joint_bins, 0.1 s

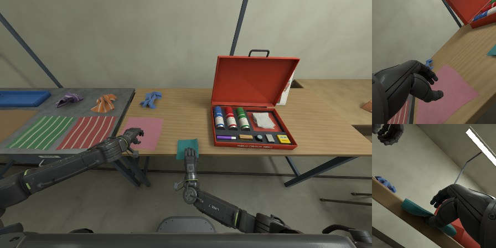R joints 8 14 -66 81 -100 -65 117, 456 -4 23, 90 5 -42, 42 2 91, 30, tips 13 17 105, 18 59 105, 4 59 105, -11 59 102, -23 60 92. L joints 31 67 -62 121 4 -44 71, 498 238 102, 34 -6 -94, -93 16 -34, 24, tips 13 -21 105, 18 -58 105, 3 -57 105, -10 -58 102, -23 -60 92. Torso joints 768. Base. Head 0 49. Camera 131 2 636, 66 0 -75, 0 -100 0

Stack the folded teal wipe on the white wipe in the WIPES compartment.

128 128 128 127 128 128 129 67 128 129 128 128 127 128 128 127 128 128 126 128 128 127 128 128 128 128 128 128 128 128 78 128 128 128 128 128 128 128 128 128 128 128 128 128 128 128 128 128 128 128 128 128
